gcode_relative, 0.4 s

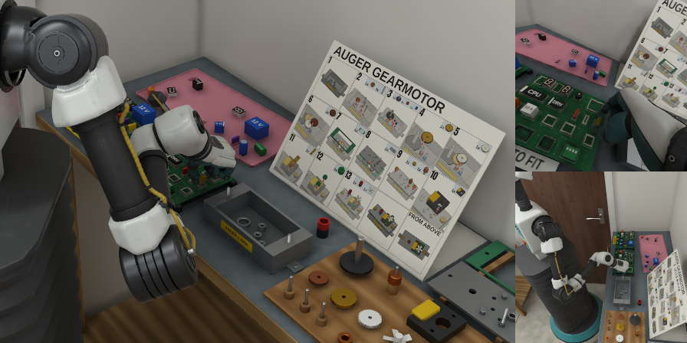R 343 -348 45, 21 20 -96, 67 -74 -1, 6, tips 15 32 124, 15 63 125, 6 43 70, -10 41 62, -21 39 56. Base. Camera -1026 -463 1039, 81 0 -58, 5 -100 6

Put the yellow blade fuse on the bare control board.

G91 G1 X1.7 Y1.2 Z-4.8 A-2.4 B3.0 C-0.6 S0.0
